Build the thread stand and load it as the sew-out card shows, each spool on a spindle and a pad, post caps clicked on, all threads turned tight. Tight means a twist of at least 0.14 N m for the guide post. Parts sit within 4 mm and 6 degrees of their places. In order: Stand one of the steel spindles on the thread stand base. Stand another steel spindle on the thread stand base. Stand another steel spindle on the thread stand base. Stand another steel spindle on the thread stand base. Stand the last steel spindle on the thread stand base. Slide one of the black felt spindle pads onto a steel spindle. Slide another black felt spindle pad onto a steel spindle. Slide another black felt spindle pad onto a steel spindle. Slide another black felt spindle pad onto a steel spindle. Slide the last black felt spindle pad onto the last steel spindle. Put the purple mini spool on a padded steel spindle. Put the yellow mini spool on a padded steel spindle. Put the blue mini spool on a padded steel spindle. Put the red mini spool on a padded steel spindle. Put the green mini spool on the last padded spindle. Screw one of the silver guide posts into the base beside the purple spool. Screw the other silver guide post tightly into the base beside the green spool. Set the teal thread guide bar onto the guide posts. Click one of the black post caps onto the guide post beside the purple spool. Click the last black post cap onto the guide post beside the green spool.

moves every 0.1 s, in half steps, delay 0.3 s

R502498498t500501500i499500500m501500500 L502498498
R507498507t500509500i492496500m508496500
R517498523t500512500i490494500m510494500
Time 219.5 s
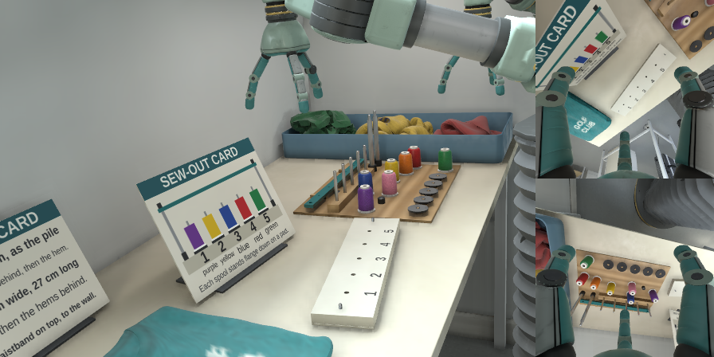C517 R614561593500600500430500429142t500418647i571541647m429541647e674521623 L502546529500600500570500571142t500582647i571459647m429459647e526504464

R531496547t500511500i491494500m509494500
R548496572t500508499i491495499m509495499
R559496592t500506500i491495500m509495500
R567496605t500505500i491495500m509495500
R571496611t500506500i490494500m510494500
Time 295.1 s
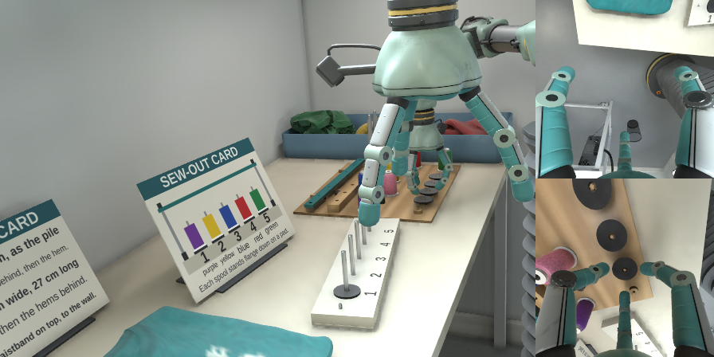C517 R576613576500600500527500404051t500467646i529517647m471517647e625536623 L531546384500600500487500599142t500582647i571459647m429459647e596504362

hold
R501498496
R501498494
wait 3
R502506500
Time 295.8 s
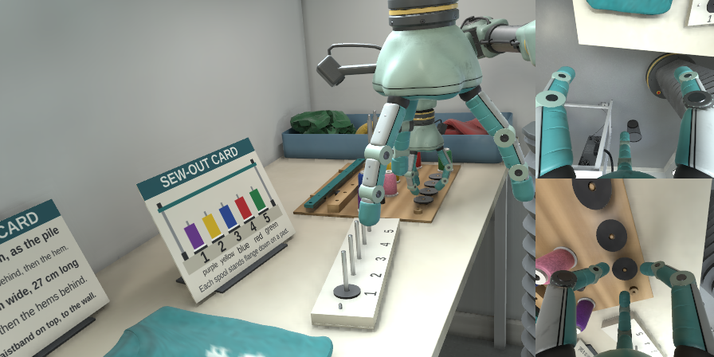C517 R576613576500600500526500404051t500467646i529517647m471517647e625536623 L531546384500600500487500599142t500582647i571459647m429459647e596504362

R502516500
R500528500
R500534498
R502532498
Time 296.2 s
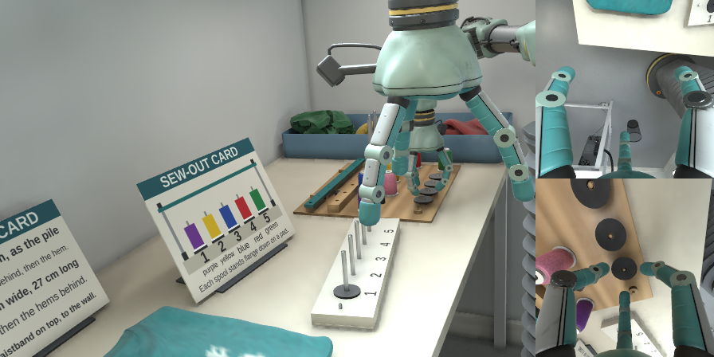C517 R576614575500600500526500404051t500467646i529517647m471517647e625536623 L531546384500600500487500599142t500582647i571459647m429459647e596504362

R502526500
R502514500
hold
hold
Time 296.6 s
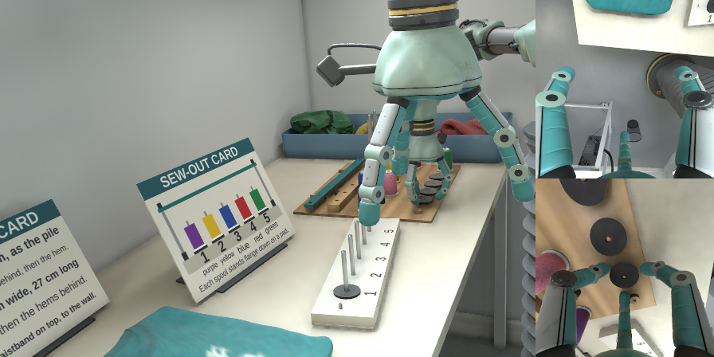C517 R576619575500600500526500404051t500467646i529517647m471517647e623538623 L531546384500600500487500599142t500582647i571459647m429459647e596504362

hold
Rt500504500i496498500m504498500
R502498498m505497500
Rt500504500i496498500
Rt500504500i496497500m505497500
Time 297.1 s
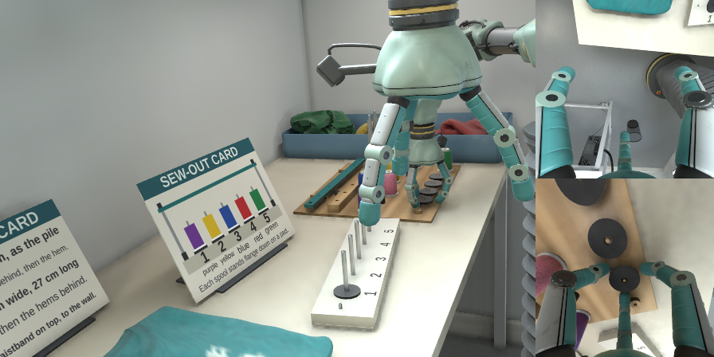C517 R576621575500600500526500404051t500467646i529517647m471517647e623538623 L531546384500600500487500599142t500582647i571459647m429459647e596504362

Rt500504500i496497500m505497500
Rt500501500i499499500m502499499
Rt500504498i494497497m506497497
Rt500505498i492496497m508496497
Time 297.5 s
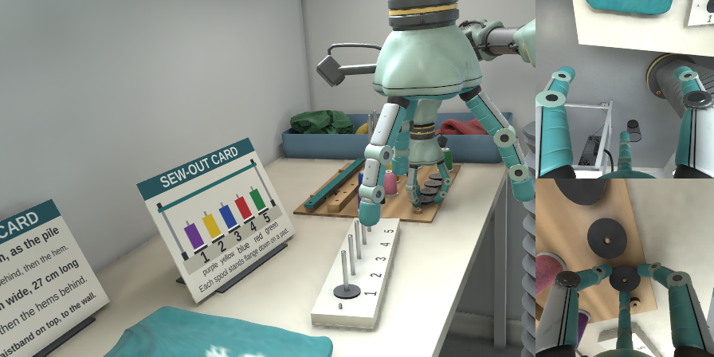C517 R576621575500600500526500404041t500471647i525514647m475514647e623538623 L531546384500600500487500599142t500582647i571459647m429459647e596504362

Ri493497497
hold
R500498500
hold
